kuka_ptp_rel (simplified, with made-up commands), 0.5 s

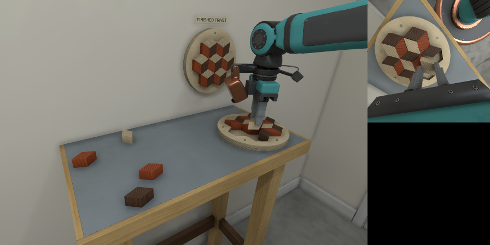R joints -10 -20 121 0 79 -65, 443 66 77, 0 0 -100, -96 27 0, 29. Camera -51 461 342, 85 -28 -44, -30 -95 2

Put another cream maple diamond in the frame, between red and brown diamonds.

PTP_REL {A1 -0.06, A2 -0.02, A3 0.00, A4 0.00, A5 0.02, A6 0.06}
GRIP(22.9)
